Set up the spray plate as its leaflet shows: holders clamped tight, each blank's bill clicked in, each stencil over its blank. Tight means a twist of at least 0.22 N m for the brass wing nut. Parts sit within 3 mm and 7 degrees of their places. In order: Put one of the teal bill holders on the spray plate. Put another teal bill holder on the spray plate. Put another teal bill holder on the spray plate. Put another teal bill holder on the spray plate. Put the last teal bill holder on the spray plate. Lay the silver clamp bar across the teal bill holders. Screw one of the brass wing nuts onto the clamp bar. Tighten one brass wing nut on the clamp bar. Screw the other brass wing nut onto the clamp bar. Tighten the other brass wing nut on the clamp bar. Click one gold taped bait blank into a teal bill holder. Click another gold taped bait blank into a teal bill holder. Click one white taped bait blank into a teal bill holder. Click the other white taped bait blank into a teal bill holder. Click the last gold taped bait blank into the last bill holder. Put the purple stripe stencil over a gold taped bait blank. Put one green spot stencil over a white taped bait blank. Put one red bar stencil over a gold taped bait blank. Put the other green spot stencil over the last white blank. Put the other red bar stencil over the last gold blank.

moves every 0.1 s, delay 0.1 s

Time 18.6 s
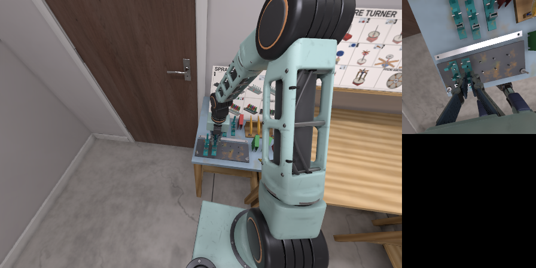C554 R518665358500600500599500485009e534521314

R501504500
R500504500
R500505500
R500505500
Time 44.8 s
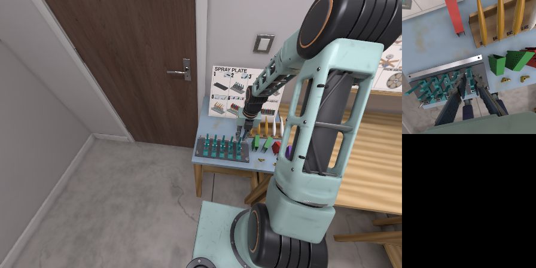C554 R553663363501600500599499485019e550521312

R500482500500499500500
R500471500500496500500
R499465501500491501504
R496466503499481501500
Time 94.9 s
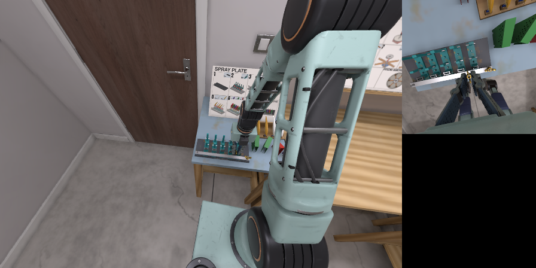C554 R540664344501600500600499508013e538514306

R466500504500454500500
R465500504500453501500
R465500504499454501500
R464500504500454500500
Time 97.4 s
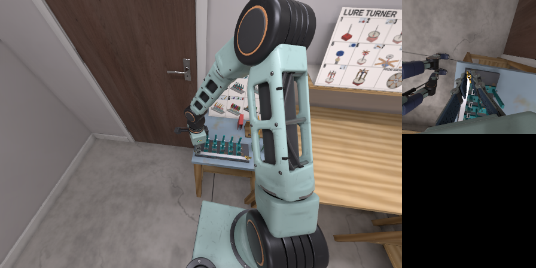C554 R495671349500600500472500596013e527526318

R500502500500499499500
hold
R500502500500500500500
R500502500500513500500
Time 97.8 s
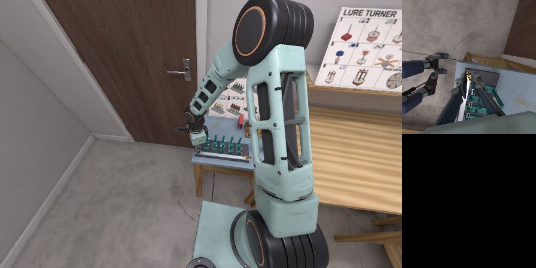C554 R495671350501600501471500596013e527526318

R500501500500536500500
R500501500500553500500
R500501500500557500500
R500501500500558500500
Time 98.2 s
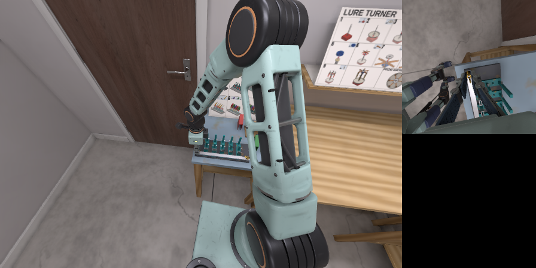C554 R495671350500600500528500596013e520524315

R500501500499557500500
R500501500499557499500
R500501499500558499500
R500501499500557499500
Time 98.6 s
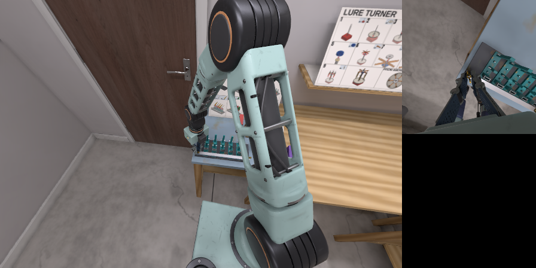C554 R495671350500600499591500540013e512524311

R500501499500557500500
R500501499500557500500
R500502499500557499500
R499502499500557499500
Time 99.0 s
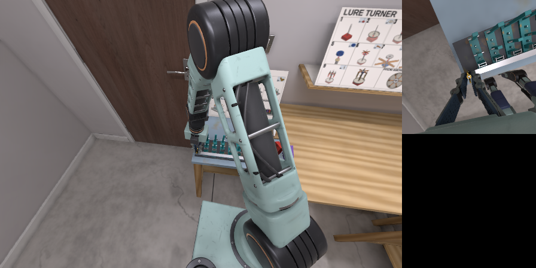C554 R495671350500600500590500456013e504524308

R499502499500557500500
R499502499500557500500
R499502500500557500500
R499502500500546500526
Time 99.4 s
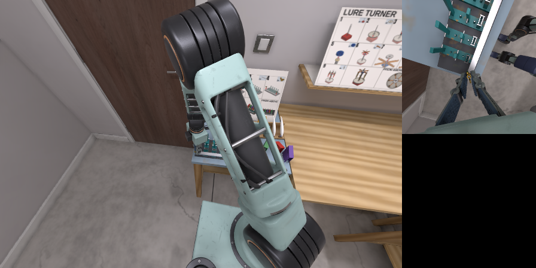C554 R495671349499600500524500403013e496526304

R499502500500529500500
R500501500500501499500
R500500500500467500500
R500499500500447500500
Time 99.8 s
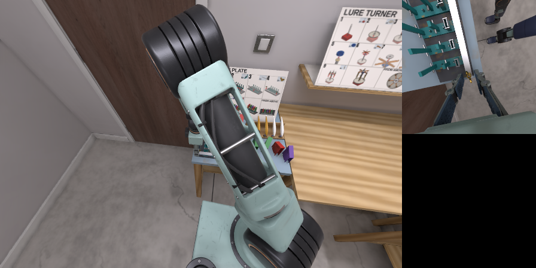C554 R495671349500600500494500400038e494526303

R501500500500441500500
R500500500500440500500
R500500500500440500500
R500499500500442500500
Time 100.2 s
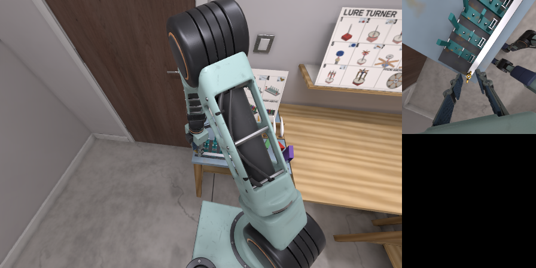C554 R495671349500600500571500429039e502525307

R500500500499441500500
R500500500499441500500
R500500500500441501500
R500500500500441501500
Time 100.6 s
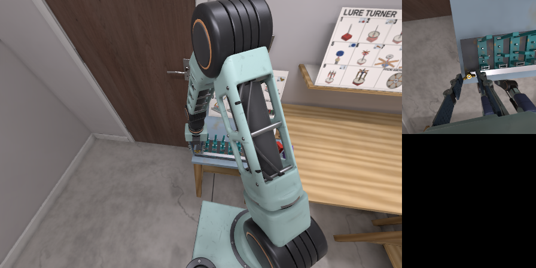C554 R495671349501600500598499522039e512524312

R501500500500441500500e515501507
R500500500500442500500
R500500499500442500500
R500500500500456500461
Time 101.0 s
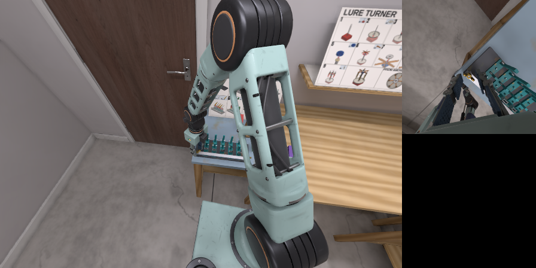C554 R495671349501600500553500585039e518524314

hold
R499500500500511500500
R500501500500537500500
R500500500500552500500
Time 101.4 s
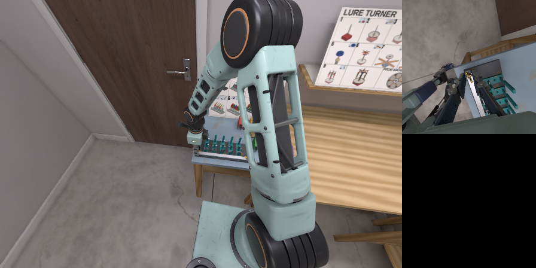C554 R495671349501600500525500597014e520525315

R500501500500556500500
R500501500500557500500
R500501500500557500500
R500501499500557500500
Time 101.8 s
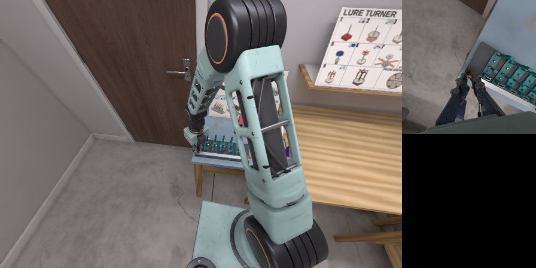C554 R495671350500600500592500539013e511524312

R500501499500557500500
R500501499500556500500
R500501499500556500500
R500501500499557500500
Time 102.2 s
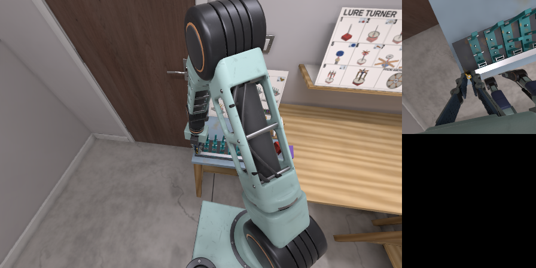C554 R495671349500600500594500465013e506524309

R499501500499556500500
R499501500500555499500
R499501500500557499500
R499501500500547500526
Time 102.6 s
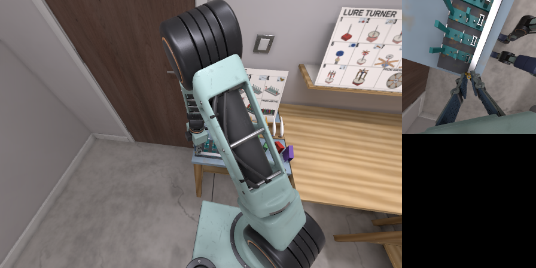C554 R495671349500600499524500403012e495526304

R499501500500529500500
R499501500500500499500
R501500500500468499500
R501499501500447500500
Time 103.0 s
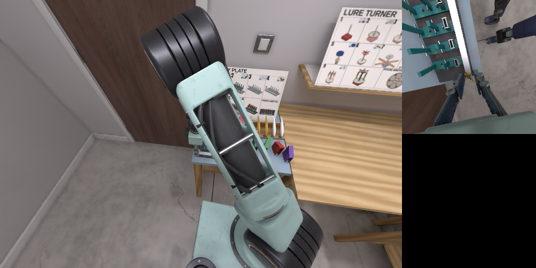C554 R495672349500600499501499400039e495526304

R500499501500441501500
R500500500500441501500
R500500500500441500500
R500500500500441500500
